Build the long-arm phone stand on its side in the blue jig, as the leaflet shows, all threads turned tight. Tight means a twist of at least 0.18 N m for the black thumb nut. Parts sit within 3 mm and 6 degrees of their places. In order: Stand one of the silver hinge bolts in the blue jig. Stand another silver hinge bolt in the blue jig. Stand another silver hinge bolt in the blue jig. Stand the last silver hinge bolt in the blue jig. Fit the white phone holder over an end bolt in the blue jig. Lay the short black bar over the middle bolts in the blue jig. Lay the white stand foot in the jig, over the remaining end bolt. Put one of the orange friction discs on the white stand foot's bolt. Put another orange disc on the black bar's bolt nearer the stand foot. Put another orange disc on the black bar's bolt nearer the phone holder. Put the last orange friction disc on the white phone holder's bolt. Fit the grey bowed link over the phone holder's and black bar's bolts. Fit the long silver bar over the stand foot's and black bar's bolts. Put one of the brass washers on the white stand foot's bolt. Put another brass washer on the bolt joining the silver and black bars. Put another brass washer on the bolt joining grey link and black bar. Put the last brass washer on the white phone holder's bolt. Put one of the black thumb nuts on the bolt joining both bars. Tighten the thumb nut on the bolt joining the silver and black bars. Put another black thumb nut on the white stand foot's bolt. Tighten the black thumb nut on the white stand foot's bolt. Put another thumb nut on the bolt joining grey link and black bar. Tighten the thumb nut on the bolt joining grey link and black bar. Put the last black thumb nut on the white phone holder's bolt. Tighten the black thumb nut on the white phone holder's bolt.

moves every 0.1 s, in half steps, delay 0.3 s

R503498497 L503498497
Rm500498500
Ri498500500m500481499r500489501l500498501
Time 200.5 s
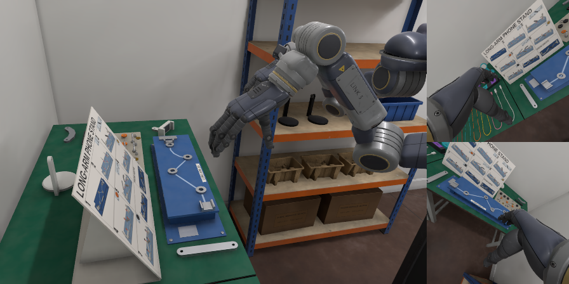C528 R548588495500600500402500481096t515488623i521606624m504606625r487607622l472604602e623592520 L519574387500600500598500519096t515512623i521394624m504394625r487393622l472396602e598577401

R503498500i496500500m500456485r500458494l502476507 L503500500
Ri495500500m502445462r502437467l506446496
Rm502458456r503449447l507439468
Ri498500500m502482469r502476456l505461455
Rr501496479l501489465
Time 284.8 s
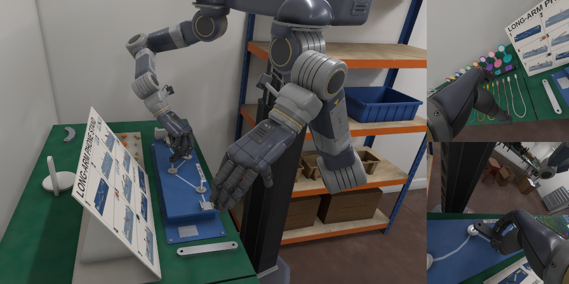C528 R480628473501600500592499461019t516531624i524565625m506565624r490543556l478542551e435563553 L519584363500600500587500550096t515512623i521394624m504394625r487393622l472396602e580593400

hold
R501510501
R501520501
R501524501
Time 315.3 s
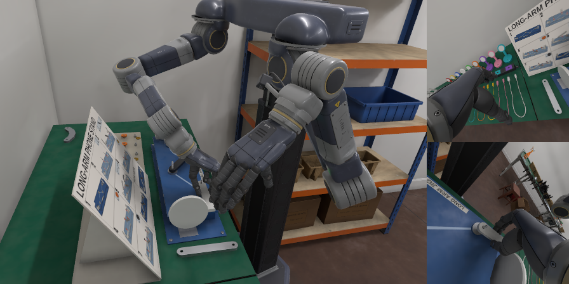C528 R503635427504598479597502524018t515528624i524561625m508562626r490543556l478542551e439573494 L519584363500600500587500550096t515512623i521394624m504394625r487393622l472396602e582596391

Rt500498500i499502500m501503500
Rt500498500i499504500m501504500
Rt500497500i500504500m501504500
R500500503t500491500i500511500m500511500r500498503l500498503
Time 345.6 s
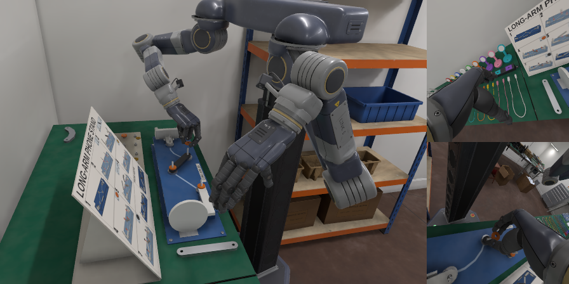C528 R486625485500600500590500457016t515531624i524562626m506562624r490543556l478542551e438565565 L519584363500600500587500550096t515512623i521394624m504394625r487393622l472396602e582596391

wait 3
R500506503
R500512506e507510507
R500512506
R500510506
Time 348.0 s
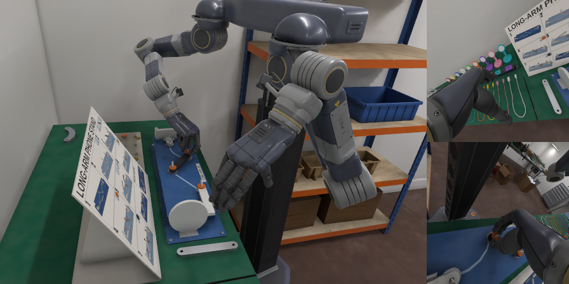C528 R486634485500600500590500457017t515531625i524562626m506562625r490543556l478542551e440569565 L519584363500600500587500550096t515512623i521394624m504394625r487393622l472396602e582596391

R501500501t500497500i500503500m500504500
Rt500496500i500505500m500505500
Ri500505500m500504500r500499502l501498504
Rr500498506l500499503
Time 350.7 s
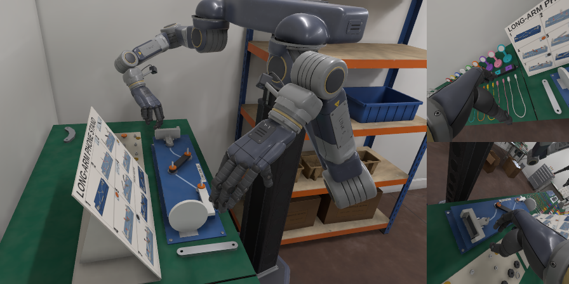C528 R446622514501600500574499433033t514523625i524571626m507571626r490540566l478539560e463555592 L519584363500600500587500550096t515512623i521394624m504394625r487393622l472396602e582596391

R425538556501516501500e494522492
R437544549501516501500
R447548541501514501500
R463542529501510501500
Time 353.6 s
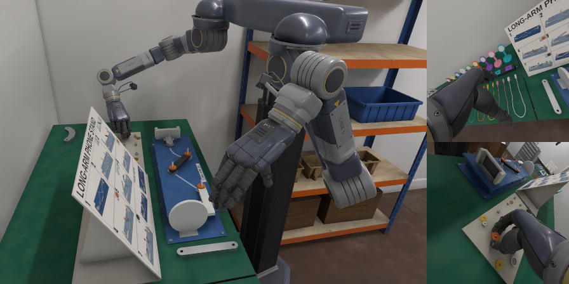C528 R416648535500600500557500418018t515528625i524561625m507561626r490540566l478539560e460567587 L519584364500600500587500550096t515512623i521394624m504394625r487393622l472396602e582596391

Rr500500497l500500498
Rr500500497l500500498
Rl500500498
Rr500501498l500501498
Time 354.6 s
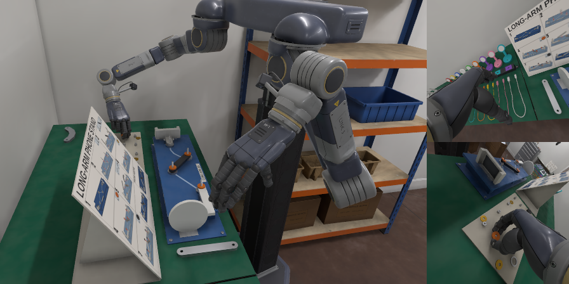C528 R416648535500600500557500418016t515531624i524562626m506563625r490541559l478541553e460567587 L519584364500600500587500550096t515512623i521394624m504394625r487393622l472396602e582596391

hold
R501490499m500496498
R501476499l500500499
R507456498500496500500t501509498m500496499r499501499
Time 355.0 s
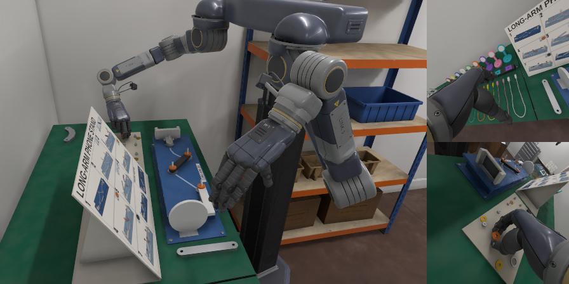C528 R416647535500600500557500418016t515531624i524561626m506563625r490542557l478541552e460567587 L519584364500600500587500550096t515512623i521394624m504394625r487393622l472396602e582596391

R514438494500486500500
R530430484500478500500
R554432470500472500500
R570442461500470500500
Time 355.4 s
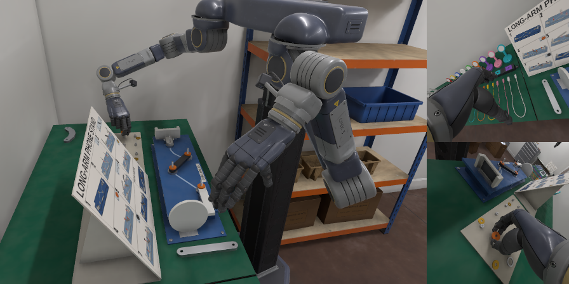C528 R417641535500600500559500419016t515531624i524561626m506562625r490543557l478541551e460562589 L519584364500600500587500550096t515512623i521394624m504394625r487393622l472396602e582596391

R581454455500470500500
R588468450499470499500e500494500
R589478448500470497500
R589486448500470497500
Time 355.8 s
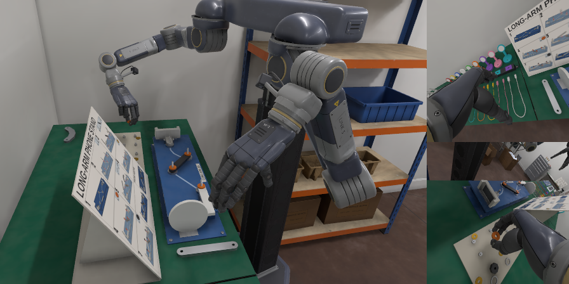C528 R429627528499600500575501434016t515531624i524562626m506562625r489543556l478541551e462555591 L519584364500600500587500550096t515512623i521394624m504394625r487393622l472396602e582596391

R591494450500468500500
R587500451500470500500
R580504456499474499500
R565508464499480499500
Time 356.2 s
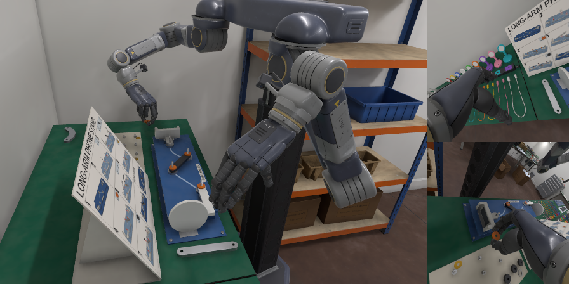C528 R449622516500600500589500454016t515531624i524562626m506562625r489543556l478541551e458554589 L519584364500600500587500550096t515512623i521394624m504394625r487393622l472396602e582596391

R547510475499486499500e478520477
R529510486499490499500e486518485
R512504495e494508492
hold
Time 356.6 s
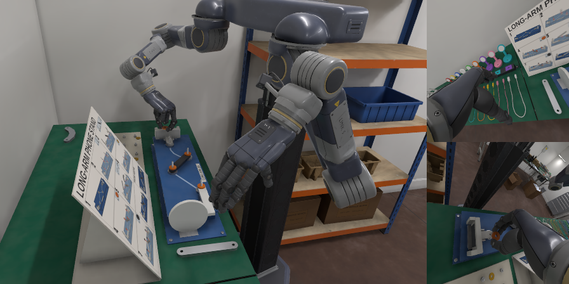C528 R465624507500600501596500471016t515531624i524562626m506562625r489543556l478541551e451557583 L519584363500600500587500550096t515512623i521394624m504394625r487393622l472396602e582596391

hold
R501500501
R500504503
R499510504
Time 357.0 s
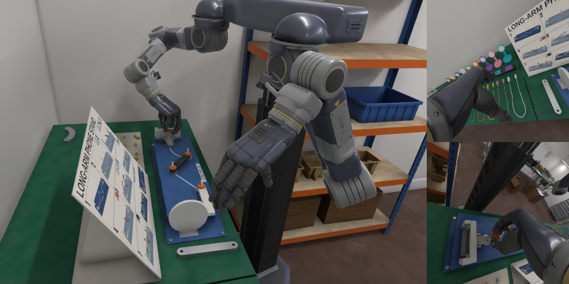C528 R468625506500600500597500474016t515531624i524562626m506562625r489543556l478541551e451558583 L519584363500600500587500550096t515512623i521394624m504394625r487393622l472396602e582596391

R497512506
R497512506
R499510504
R503510500t500508498i499494498
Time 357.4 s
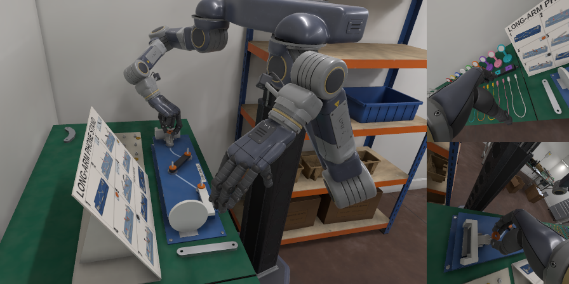C528 R467627506500600500596500474016t515531624i524562626m506562625r489543556l478541551e451559583 L519584363500600500587500550096t515512623i521394624m504394625r487393622l472396602e582596391

R504508498
R503506497
R503506497
R503506500
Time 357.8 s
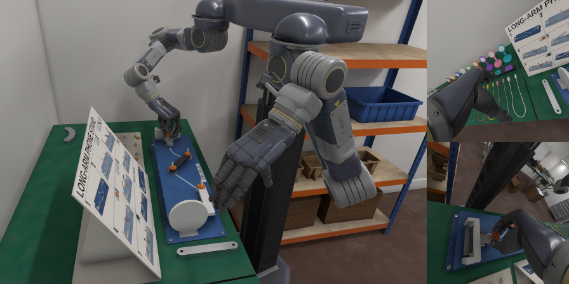C528 R467629506500600500596500474016t515531624i524561626m506562625r489543556l478541551e451560583 L519584363500600500587500550096t515512623i521394624m504394625r487393622l472396602e582596391

R501506501
hold
hold
hold
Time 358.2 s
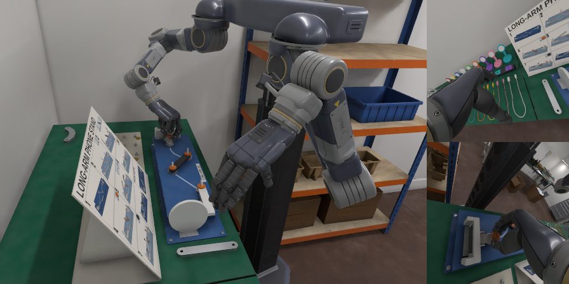C528 R467630506500600500596500474016t514531624i524561625m506562625r489543556l478541551e451560582 L519584363500600500587500550096t515512623i521394624m504394625r487393622l472396602e582596391

R501508501
R501516501
R501516501
R501512501t501506499i499496499m500497499
R501506501t500502500i500499500m500499500
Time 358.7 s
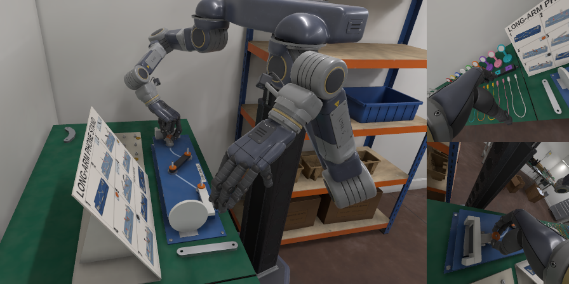C528 R467632506500600500596500474016t514531624i524561625m506562625r489543556l478541551e451561582 L519584363500600500587500550096t515512623i521394624m504394625r487393622l472396602e582596391

Rt500499500i500501500m500501500
Rt500498500i500502500m500502500
Rt500497500i500503500m500504500
Rt500496500i500504500m500505500
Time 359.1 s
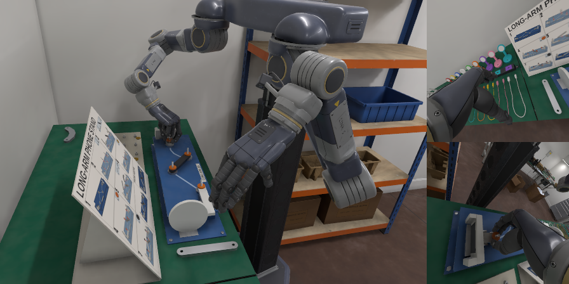C528 R467634506500600500596500474017t514530625i524561626m506562626r489543556l478541551e451562581 L519584363500600500587500550096t515512623i521394624m504394625r487393622l472396602e582596391

Ri500506500m500505500r500499502l500499501
Rt501498500r500498506l501498505
Rm500501500r500499505l501499504
hold
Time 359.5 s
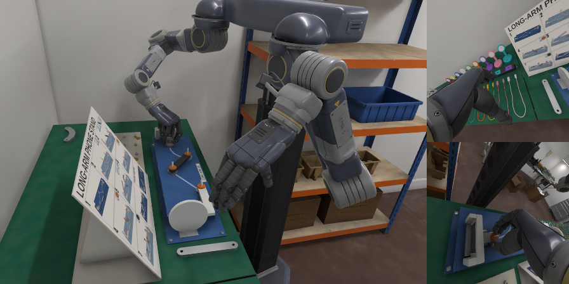C528 R467634506500600500596500474024t514527625i524564626m506566626r489543556l478541551e451562581 L519584363500600500587500550096t515512623i521394624m504394625r487393622l472396602e582596391

Rr500500502l500500502
Rr500500502
hold
Rr500500502l501500502
hold
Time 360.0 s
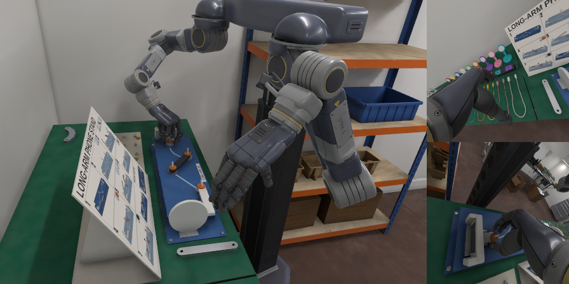C528 R467634506500600500596500474029t515525625i524569626m506569626r490541563l478540557e451562581 L519584363500600500587500550096t515512623i521394624m504394625r487393622l472396602e582596391

R501496501
R500480503r500499501l500500501
R497460503500502500500
R485454508500514500500r500499501e517480520
R468460512500530500500t500497500i500503500m500503500e531484528
R440468522500546500500e544486534
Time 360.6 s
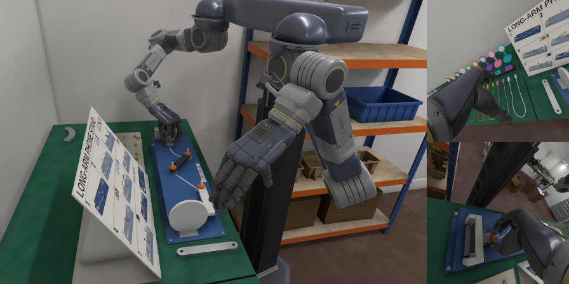C528 R467632506500600500596500474029t515525625i524569626m506569626r490541565l479540559e451561582 L519584363500600500587500550096t515512623i521394624m504394625r487393622l472396602e582596391

R415476529500558500500t500497500
R404484532500564500500
R400492531500566500500
R398496532501566501500
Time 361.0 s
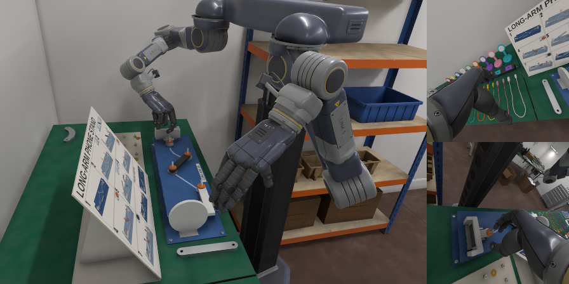C528 R459623508500600500589500454033t515523625i524571626m506571626r490540566l478539559e457557588 L519584363500600500587500550096t515512623i521394624m504394625r487393622l472396602e582596391

R398498532501566501500
R398500532500566500500
R398504532500566500500e509510502
R400508531501566501500
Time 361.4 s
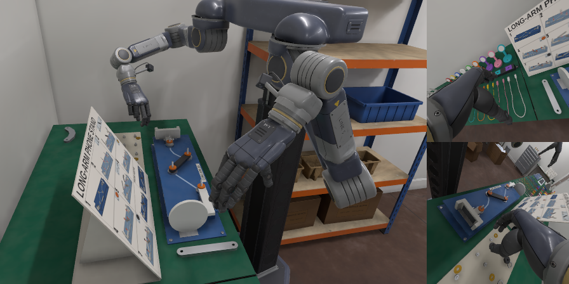C528 R434621516501600500549500413036t515522625i524572626m506572626r490540566l478539559e467555594 L519584364500600500587500550096t515512623i521394624m504394625r487393622l472396602e582596391

R400510531501566501500
R400514531500566503500
R401516529500566503500
R403520531501566501500
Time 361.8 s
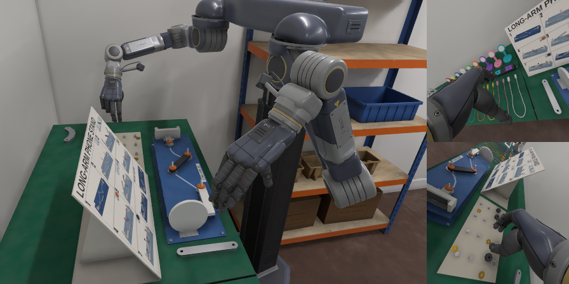C528 R411622523501600500500500400036t515522625i524572626m506572626r490540566l478539559e467556594 L519584364500600500587500550096t515512623i521394624m504394625r487393622l472396602e582596391

R403524531501566501500
R404532529501566501500
R408536528501566501500
R418542523501562501500e456496468
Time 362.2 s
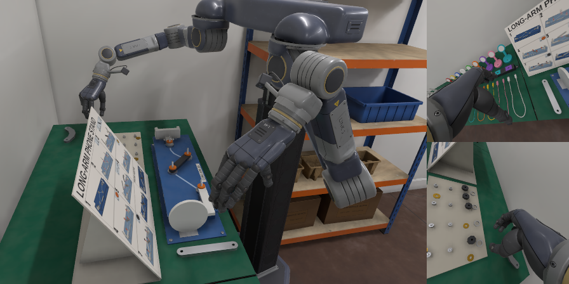C528 R391625529501600499456500410036t515522625i524572626m506572626r490540566l478539559e463556592 L519584364500600500587500550096t515512623i521394624m504394625r487393622l472396602e582596391

R432544519500554503500e450496463
R455538511500538503500e457482467
R477530498501522501500e448452459
R486520501501516501500e442424448
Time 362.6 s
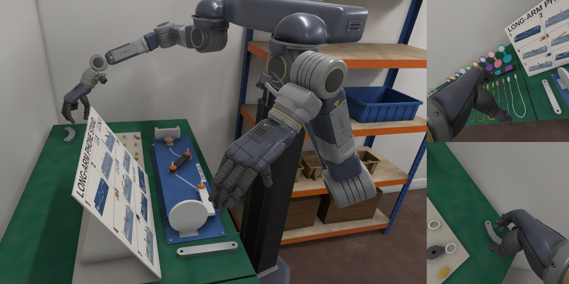C528 R370633536501600499418501442036t515522625i524572626m506572626r490540566l478539559e454555586 L519584364500600500587500550096t515512623i521394624m504394625r487393622l472396602e582596391

R490506508501512501500e464444459
hold
hold
hold
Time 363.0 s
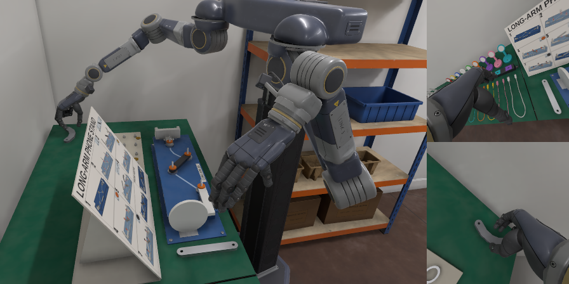C528 R362641537501600499408500462036t515522625i524572626m506572626r490540566l478539559e443545577 L519584364500600500587500550096t515512623i521394624m504394625r487393622l472396602e582596391

hold
hold
hold
R503514500501500501500
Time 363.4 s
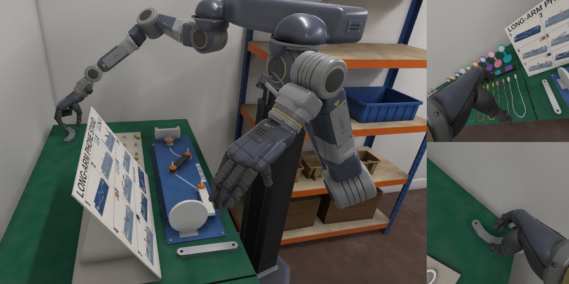C528 R362641538500600499407500464036t515522625i524572626m506572626r490540566l478539559e442542575 L519584364500600500587500550096t515512623i521394624m504394625r487393622l472396602e582596391

R503530500
R503534497
R501528499
R503520500
R501512501
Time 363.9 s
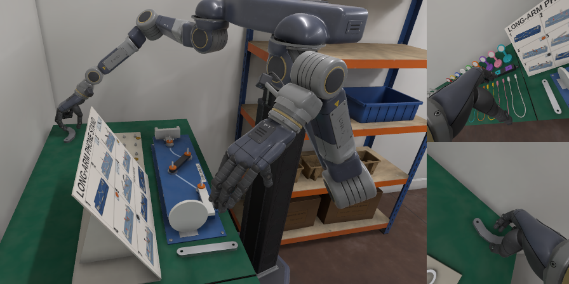C528 R362644538500600500407500464036t515522625i524572626m506572626r490540566l478539559e441545574 L519584364500600500587500550096t515512623i521394624m504394625r487393622l472396602e582596391

hold
R503500500
Rt500506500i500494500m500495500
Rt500507500
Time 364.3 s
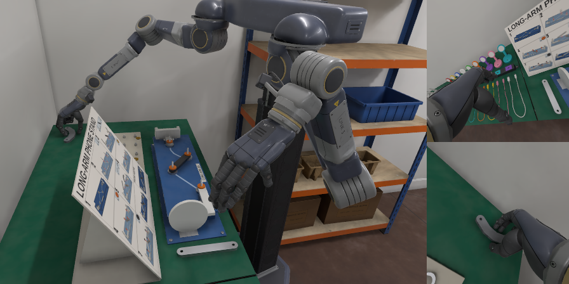C528 R362649538500600500407500464036t515521625i524572626m506572626r490540566l478539559e441549574 L519584364500600500587500550096t515512623i521394624m504394625r487393622l472396602e582596391

Ri500493500m500494500
Rt500506500i500493500m500494500
R500500500t500506500i500493500m500494500
Rt501505499i499497499m500498499
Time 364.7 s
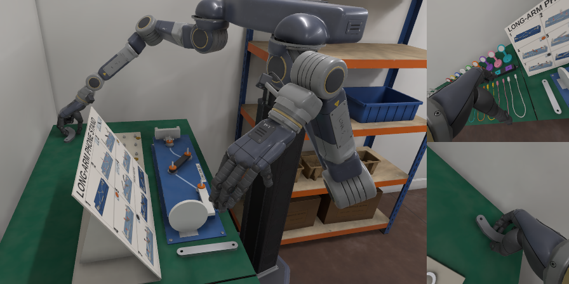C528 R362649538500600500407500464025t515526625i524566626m506567626r490540566l478539559e440549574 L519584364500600500587500550096t515512623i521394624m504394625r487393622l472396602e582596391

Rt501514496i499495498m500496498r500500498l501500499
Rt502522493i498491497m500492496r500500497l501500497
Rt503524492i498489496m500490495
Ri498487496m500488495r500500497
Rr500500497l501500498
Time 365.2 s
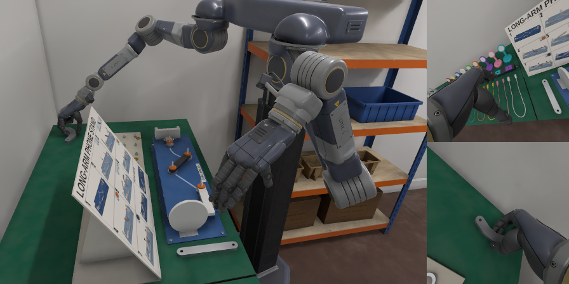C528 R362649538500600500407500464022t515527625i524564626m506565626r490540565l478539559e440549573 L519584364500600500587500550096t515512623i521394624m504394625r487393622l472396602e582596391

Rl501501498
Rr500501497l500501498
R503496500500498500500
R503484500500496500500t502523492r500501497l500500498
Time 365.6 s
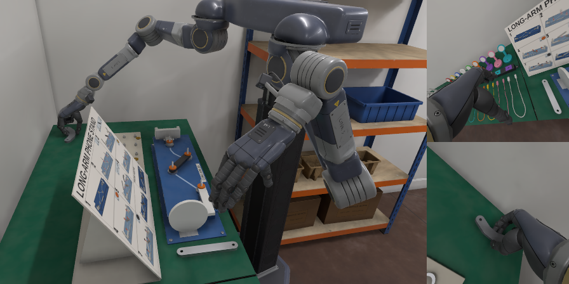C528 R362649538500600500407500464020t515529625i524564626m507564625r490540562l479540556e440549574 L519584364500600500587500550096t515512623i521394624m504394625r487393622l472396602e582596391

R503470500500492500500
R510456498501478501500r500501498l500501498
R522448493500462500500
R544442483500442500500
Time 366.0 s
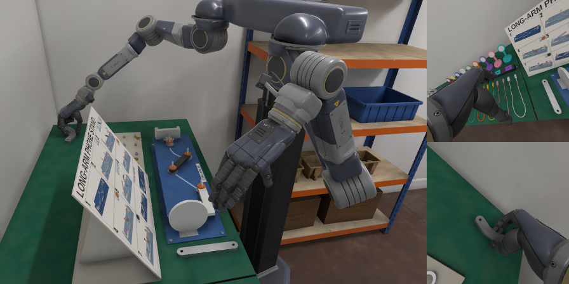C528 R362647537500600500408500462020t515529625i524564626m507564625r490541558l479540553e442548575 L519584364500600500587500550096t515512623i521394624m504394625r487393622l472396602e582596391

R565442475499428501500r500501499l500501499
R580448467497420500500
R591458461499416499500
R597468458500414500500
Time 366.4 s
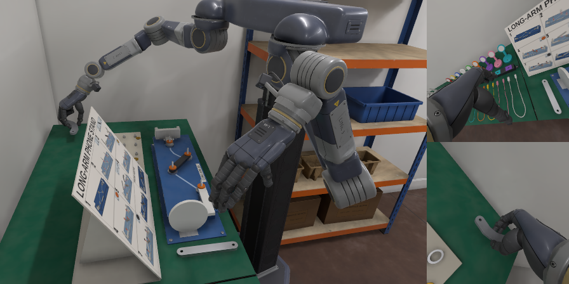C528 R369636535500600501426500432020t515529624i524564626m507564625r490542557l478542552e451551584 L519584364500600500587500550096t515512623i521394624m504394625r487393622l472396602e582596391

R598474459500416500500
R600478461500416497500
R601482459500414497500
R603486458500414497500
